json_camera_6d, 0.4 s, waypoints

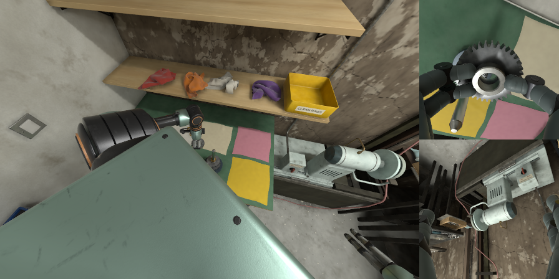R 491 346 404, 42 12 90, -66 -64 40, 126, tips 0 -75 146, 12 74 147, -12 74 147. L -67 19 808, 0 54 84, 2 -84 54, 28, tips 0 24 130, 12 -21 130, -12 -21 131. Base. Head 49 57. Camera 1691, 0 -54 -84
{"right": {"position": [0.491, 0.346, 0.404], "rotation": [-0.621, 0.762, 0.185, -0.663, -0.636, 0.396], "gripper": 0.126, "thumb": [0.000, -0.075, 0.146], "index": [0.012, 0.074, 0.147], "middle": [-0.012, 0.074, 0.147]}, "left": {"position": [-0.067, 0.019, 0.808], "rotation": [-1.000, -0.018, 0.008, 0.019, -0.844, 0.537], "gripper": 0.028, "thumb": [0.000, 0.024, 0.130], "index": [0.012, -0.021, 0.130], "middle": [-0.012, -0.021, 0.131]}, "base": [0.000, 0.000, 0.000], "head": [0.848, 1.001]}

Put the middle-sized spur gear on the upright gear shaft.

{"right": {"position": [0.491, 0.346, 0.404], "rotation": [-0.621, 0.762, 0.185, -0.663, -0.636, 0.395], "gripper": 0.126, "thumb": [0.000, -0.075, 0.146], "index": [0.012, 0.074, 0.147], "middle": [-0.012, 0.074, 0.147]}, "left": {"position": [-0.031, 0.028, 0.772], "rotation": [-0.998, -0.056, 0.040, 0.069, -0.842, 0.535], "gripper": 0.012, "thumb": [0.000, 0.017, 0.126], "index": [0.012, -0.015, 0.127], "middle": [-0.012, -0.013, 0.127]}, "base": [0.000, 0.000, 0.000], "head": [0.847, 1.001]}
